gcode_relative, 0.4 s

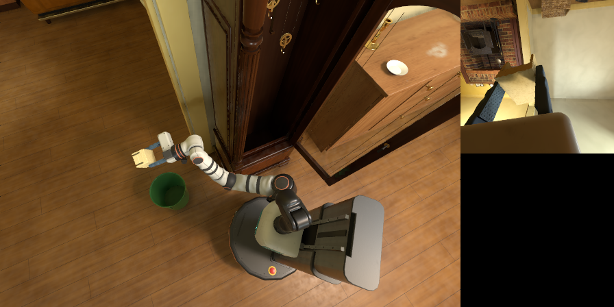R 640 -45 797, 74 62 -28, -67 70 -23, 61. Camera 222 130 1630, 13 -38 -92, -94 -35 1

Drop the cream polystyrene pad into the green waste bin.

G91 G1 X29.7 Y1.9 Z-91.5 A1.2 B6.8 C-1.9 S27.3
